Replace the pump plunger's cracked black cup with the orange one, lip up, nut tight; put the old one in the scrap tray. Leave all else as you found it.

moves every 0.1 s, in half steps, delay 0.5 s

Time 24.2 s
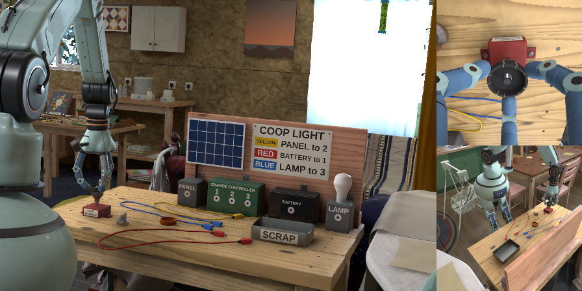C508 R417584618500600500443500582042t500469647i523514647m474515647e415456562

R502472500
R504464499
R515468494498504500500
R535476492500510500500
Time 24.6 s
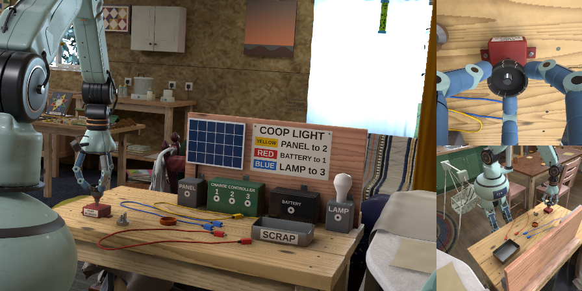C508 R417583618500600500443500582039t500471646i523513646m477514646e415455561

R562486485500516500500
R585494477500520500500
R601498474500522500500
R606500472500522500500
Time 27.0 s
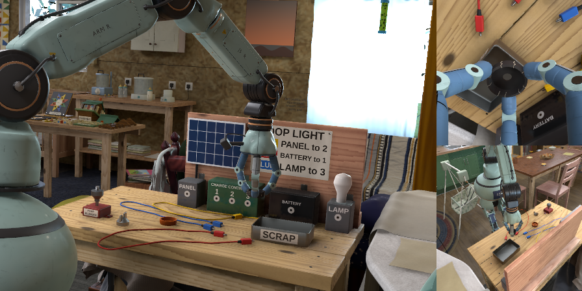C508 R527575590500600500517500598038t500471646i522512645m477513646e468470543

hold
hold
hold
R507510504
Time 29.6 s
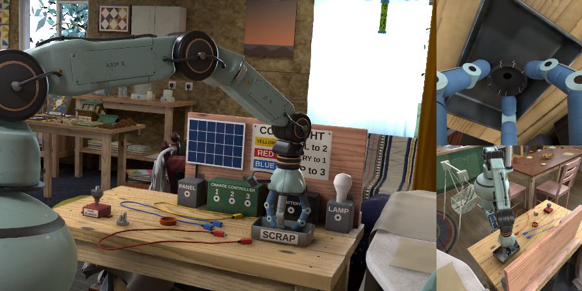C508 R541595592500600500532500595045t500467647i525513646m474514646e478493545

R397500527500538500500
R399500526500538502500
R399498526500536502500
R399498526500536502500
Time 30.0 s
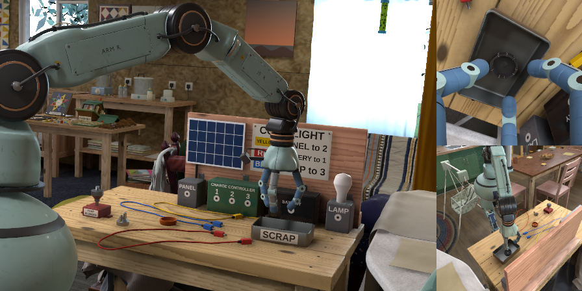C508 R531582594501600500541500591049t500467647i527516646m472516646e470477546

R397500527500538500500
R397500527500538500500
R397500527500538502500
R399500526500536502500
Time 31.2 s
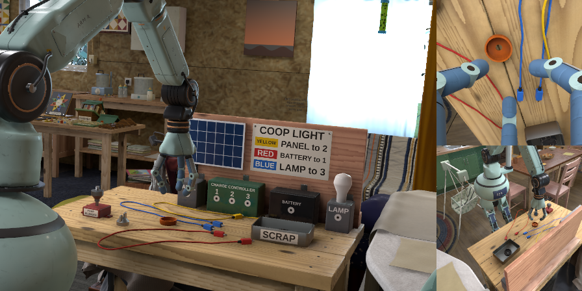C508 R467582611501600500595499531049t500467647i528516646m472516646e439458556

hold
R500502500500498500500t500496500i504503500m496502500
R503508495500484500500
R506518490500468500500
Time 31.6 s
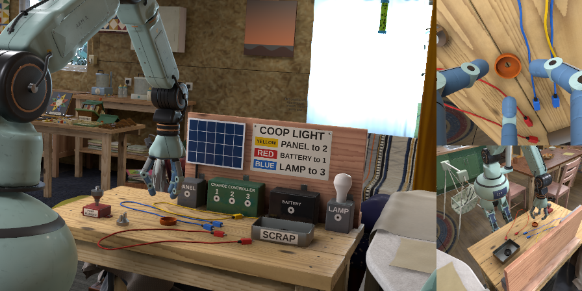C508 R464584611500600500598500518049t500467647i528516646m472516646e439459557

R509526487500462500500
R509528487500462500500i501500500
R509530487500462500500
R508532490500466500500
R504542493500480500500
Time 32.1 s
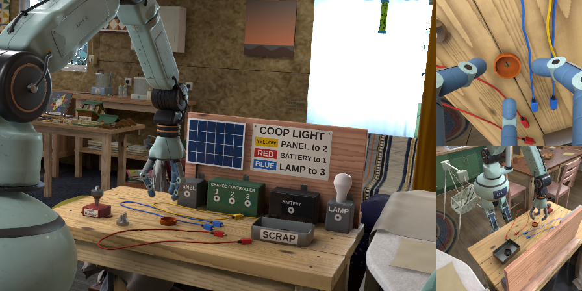C508 R465586610500600500596500529057t500463647i532519646m468518646e440459557

R503546497
R501542498
R500528500500500500500
hold
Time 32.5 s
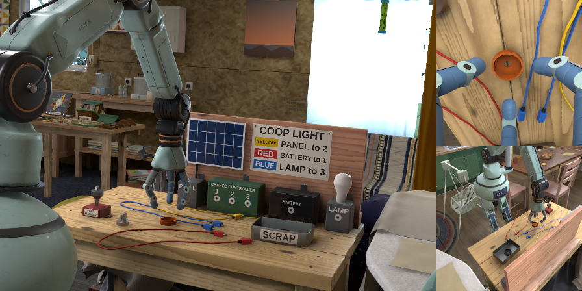C508 R466592608500600500584500554058t500463647i532519646m468518646e442463559

R500504500
hold
hold
Rt500505500i496498500m504498500
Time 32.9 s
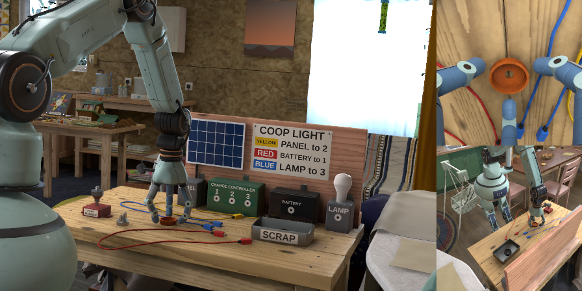C508 R467601607500600500582500557058t500463647i532519646m468518646e444469561

hold
Rt500505500
Rt500505500i496498500m504498500
Rt500505500m504498500
Rt500505500i496498500m504498500
Rt500505500m504498500
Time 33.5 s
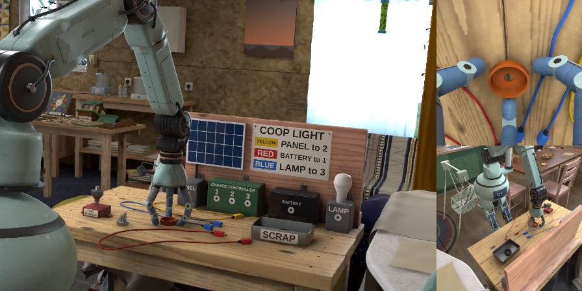C508 R467601608500600500582500557055t500465647i531518646m470518646e444469561

Rt500505500i497498500m504498500
Rt500501500i499499500m501499500
R500502500t500504498i495497498m505497498
Rt500508497i490494496m509494496
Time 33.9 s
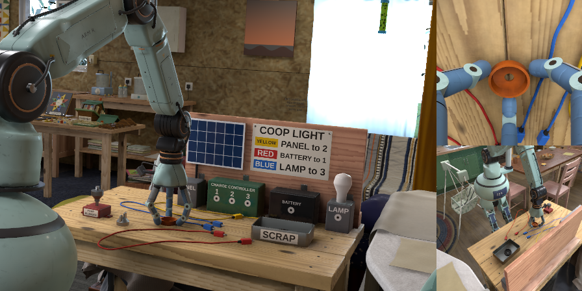C508 R467601607500600500582500557044t500471647i527516646m474515646e444469561

Rt500509497i489494496m511494496
R500498500500502500500t500508497m510494496
R500486500500510500500
R500468500500520500500
R500440500500524500500
R497418503500524500500
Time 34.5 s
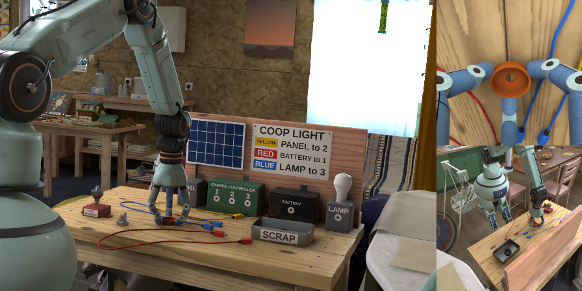C508 R467601607500600500582500557039t500473646i525514646m476514646e444469561

R488406503500524500500
R474406504500524500500
R455414509500524500500
R433430512498524500500
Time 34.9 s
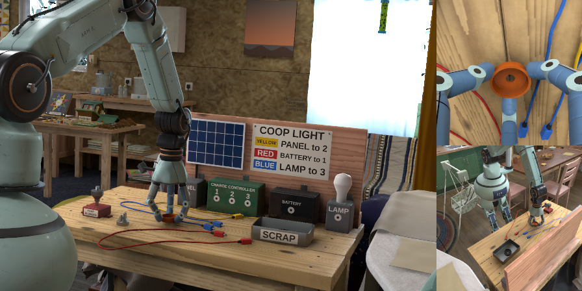C508 R467596607500600500587500548038t500474646i525515646m477514646e443464559

R414452517498524500500
R400470520500526500500
R393488518500526500500
R394496520500524500500
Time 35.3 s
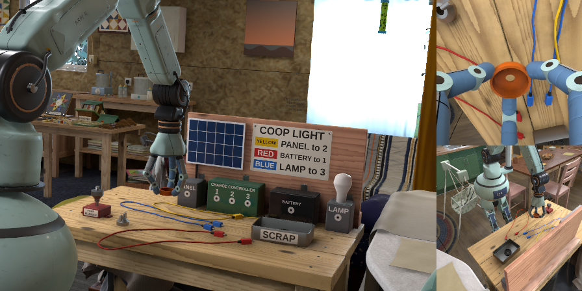C508 R463576608500600501595500532038t500474646i525515646m477513646e436451552

R394500520500524500500
R403500517500524502500
R429502511500524502500
R457502508500524502500m511496496
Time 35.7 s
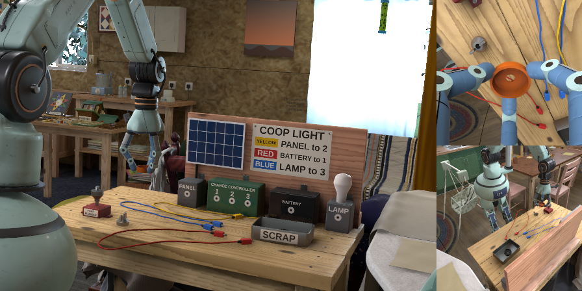C508 R444567611500600500599500514038t500474646i525515646m477513646e425446550

R481500505500516502500
hold
hold
R500500500
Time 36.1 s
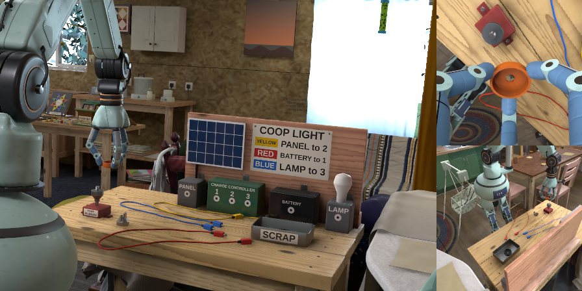C508 R422567615501600500600499496038t500474646i525515646m477513646e416445552

R500502500
R499514502i491494496m509494496
R498528507
R494544510
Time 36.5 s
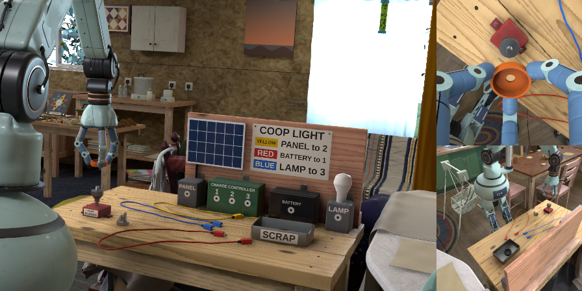C508 R418567616500600500599500486038t500474646i525515646m477514646e415445552

R494552510
R496546507
R499534502
R500526500
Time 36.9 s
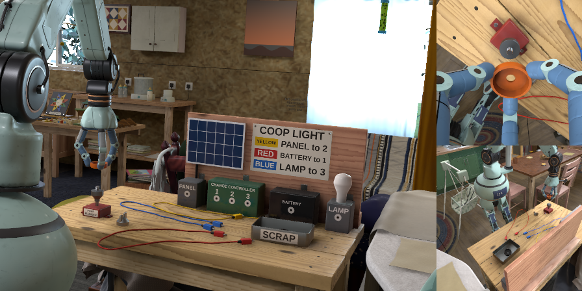C508 R418570616500600500599500486038t500474646i525514646m477514646e415447554

R500520500
R500518500
R500516500
R500510500
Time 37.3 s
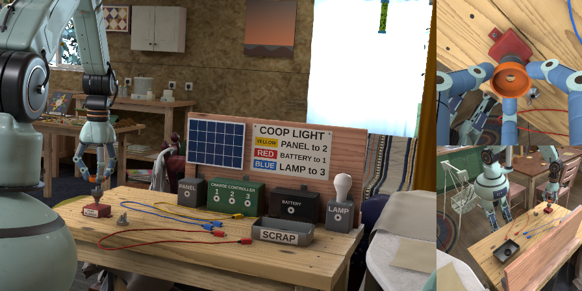C508 R417580618500600500599500486038t500474646i525514645m477514646e415453560

hold
hold
R500498500t500506498i493496498m507496497
R500496500t500502499i498499499m502499499
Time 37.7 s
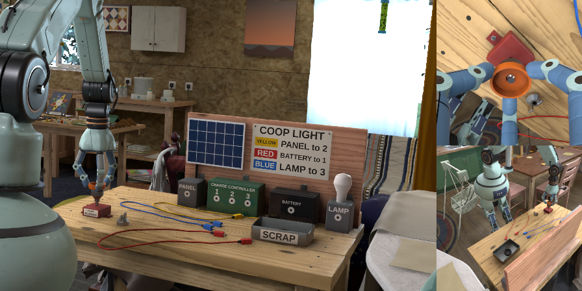C508 R417584618500600500599500486038t500474646i525514645m477514646e415455562

R500486500t500499500i501501500m499500500
R501474498t500497500i503501500m497501500
R514468488t500495500i504502500m497502500
R529472475m497502500
R552482452t500496500i501500500
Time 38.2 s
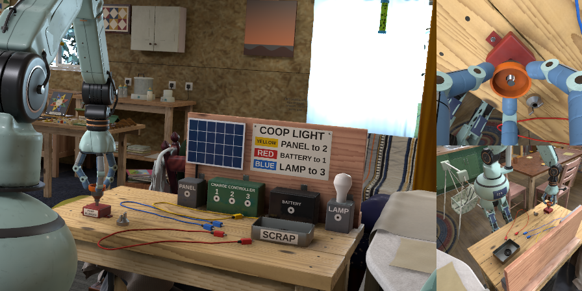C508 R417584618500600500599500486039t500474646i525514646m477514646e415455562

R569494436i500500501m498501500
R574506431
R565516439
R542526461t500499500m499500500
